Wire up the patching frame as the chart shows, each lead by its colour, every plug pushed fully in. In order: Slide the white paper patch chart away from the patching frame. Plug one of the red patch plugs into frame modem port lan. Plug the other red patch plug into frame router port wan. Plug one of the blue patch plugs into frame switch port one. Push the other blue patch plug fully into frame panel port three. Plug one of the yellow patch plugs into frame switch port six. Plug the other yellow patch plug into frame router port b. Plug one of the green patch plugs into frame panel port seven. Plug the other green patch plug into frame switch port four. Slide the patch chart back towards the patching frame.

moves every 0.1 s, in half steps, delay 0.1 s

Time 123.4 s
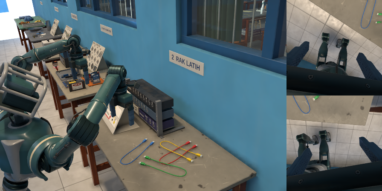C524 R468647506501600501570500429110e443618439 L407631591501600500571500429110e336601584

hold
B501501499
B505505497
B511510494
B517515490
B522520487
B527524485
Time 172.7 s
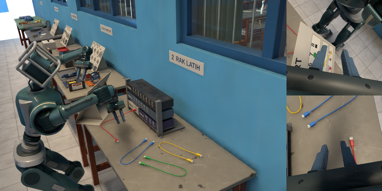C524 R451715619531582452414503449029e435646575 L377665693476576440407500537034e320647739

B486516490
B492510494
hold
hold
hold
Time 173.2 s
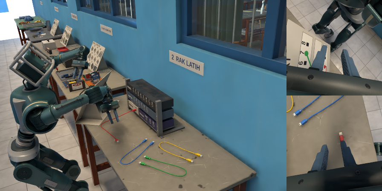C524 R443715620530582451413502451029e425646576 L371665697474576441408500540034e316647743

hold
hold
hold
R498508493
R495520484500502500500
R490536472499502502500
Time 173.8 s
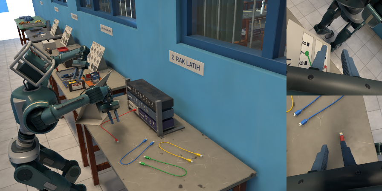C524 R443716620530582451413502451029e426647576 L371665696474576441408500540034e316647743

R490550465499504502500
R491558470499504502500
R493556483499502502500
R496542492497502501500
R499526497
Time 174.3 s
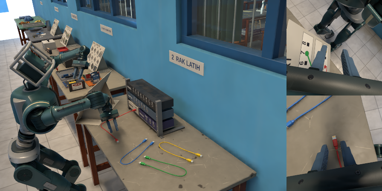C524 R441728613527582450411501454029e428653572 L371665696474576441408500540034e316647743

R500514500
hold
hold
hold
R506516494500498500500
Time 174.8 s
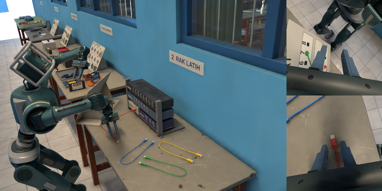C524 R441732612527582449411500454029e428656573 L371665696474576441408500540034e316647743

R512532489502496501500e502508492
R511540487
R507538492500498500500
R503528497
R501516498
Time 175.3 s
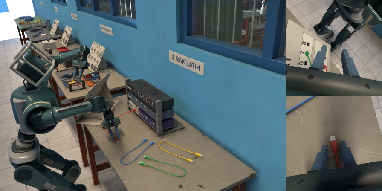C524 R443740610527582450412500452029e429659572 L371665696474576441408500540034e316647743

hold
hold
hold
R501502498499500502471
hold
hold
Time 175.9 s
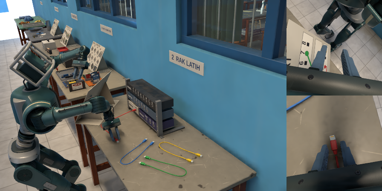C524 R443741610528582450412500452024e429660572 L371665696474576441408500540034e316647743

R498502499500500500500
hold
hold
hold
hold
R502492501500490500500
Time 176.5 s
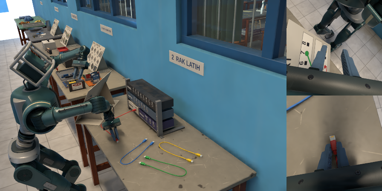C524 R443741610528582450412500452012e429660572 L371665696474576441408500540034e316647743

R506480506500476500500
R525466520500460500500
R542462538500446500500
R555468553500440500500e494474505
R559478558501438498500e494476505
